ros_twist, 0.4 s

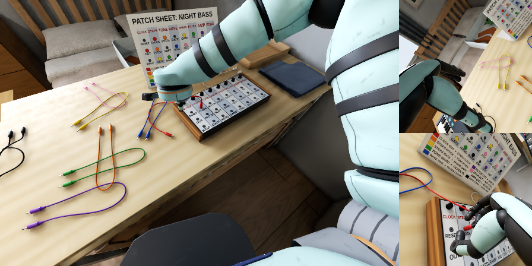R 539 -71 929, 3 -5 -100, 93 -35 5, 12, tips 15 22 90, 14 57 92, 5 36 62. L 423 344 1250, 0 0 -100, -100 0 0, 81, tips 13 10 103, 18 -89 104, 3 -90 105. Base. Head -14 46. Camera 161 -19 1309, 54 -17 -83, -24 -97 4

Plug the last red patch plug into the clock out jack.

right_twist: {linear: {x: 0.020, y: 0.074, z: -0.136}, angular: {x: -0.67, y: 0.28, z: -0.47}}
right_gripper: {position: 0.013}
right_thumb: {thumb_x: 0.000, thumb_y: 0.000, thumb_z: 0.000}
right_index: {index_x: 0.000, index_y: 0.000, index_z: 0.000}
right_middle: {middle_x: 0.000, middle_y: 0.000, middle_z: 0.000}
left_twist: {linear: {x: 0.000, y: 0.001, z: 0.000}, angular: {x: 0.00, y: 0.00, z: 0.00}}
left_gripper: {position: 0.081}
left_thumb: {thumb_x: 0.000, thumb_y: 0.000, thumb_z: 0.000}
left_index: {index_x: 0.000, index_y: 0.000, index_z: 0.000}
left_middle: {middle_x: 0.000, middle_y: 0.000, middle_z: 0.000}
cmd_vel: {linear: {x: 0.000, y: 0.000}, angular: {z: 0.000}}
head: {pan: 0.00, tilt: 0.00}
